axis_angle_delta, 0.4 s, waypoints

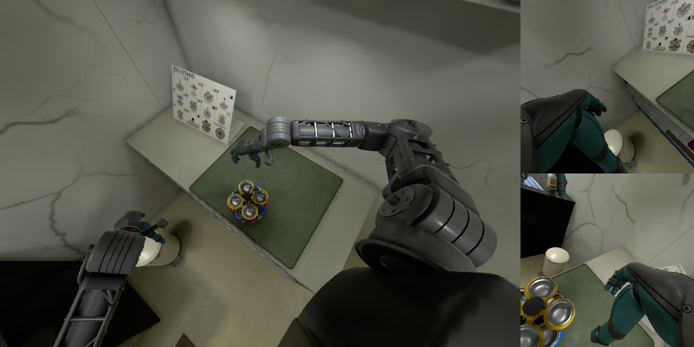R 466 -282 1082, 0 0 -100, 92 39 0, 70, tips 15 4 124, 23 89 125, 6 89 125, -10 40 66. L 527 102 1107, 0 0 -100, -100 0 0, 96, tips 15 12 123, 21 -106 124, 4 -106 125, -13 -107 122. Base. Camera 201 -48 1673, 29 -35 -89, -76 -65 0

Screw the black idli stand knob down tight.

done
